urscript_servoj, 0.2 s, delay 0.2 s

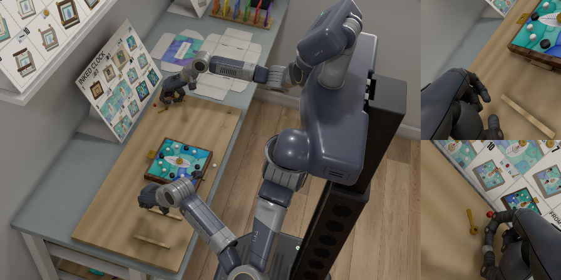R joints 55 46 -66 69 49 -55 -13, 592 -312 27, 0 0 -100, 97 26 0, 1, tips 17 34 107, 26 55 108, 7 44 65, -10 41 58, -22 41 53. L joints 82 54 -98 113 49 -60 7, 437 224 94, 0 0 -100, -90 43 0, 10, tips 17 -29 107, 18 -65 107, 7 -43 74, -10 -40 66, -22 -39 59. Torso joints 608. Base. Camera 95 982 1330, 16 -65 -74, -95 -30 6
servoj([0.9514, 0.8024, -1.1604, 1.2065, 0.8548, -0.9583, -0.2264]) # right
rq_move(254) # right
set_thumb([0.017, 0.034, 0.107]) # right
set_index([0.026, 0.055, 0.108]) # right
set_middle([0.007, 0.044, 0.065]) # right
set_ring([-0.010, 0.041, 0.058]) # right
set_little([-0.022, 0.041, 0.053]) # right
servoj([1.4342, 0.9393, -1.7191, 1.9724, 0.8617, -1.0485, 0.1198]) # left
rq_move(228) # left
set_thumb([0.017, -0.029, 0.107]) # left
set_index([0.018, -0.065, 0.107]) # left
set_middle([0.007, -0.043, 0.074]) # left
set_ring([-0.010, -0.040, 0.066]) # left
set_little([-0.022, -0.039, 0.059]) # left
set_torso([0.608])
set_base([0.000, 0.000, 0.0000])

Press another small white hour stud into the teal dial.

servoj([0.9945, 0.8264, -1.1808, 1.4011, 0.8302, -1.0895, -0.1171]) # right
rq_move(255) # right
set_thumb([0.020, 0.039, 0.105]) # right
set_index([0.019, 0.051, 0.106]) # right
set_middle([0.007, 0.045, 0.063]) # right
set_ring([-0.011, 0.042, 0.057]) # right
set_little([-0.022, 0.042, 0.051]) # right
servoj([1.4355, 0.9394, -1.7196, 1.9733, 0.8617, -1.0484, 0.1196]) # left
rq_move(227) # left
set_thumb([0.017, -0.028, 0.106]) # left
set_index([0.017, -0.065, 0.107]) # left
set_base([0.000, 0.000, 0.0001])
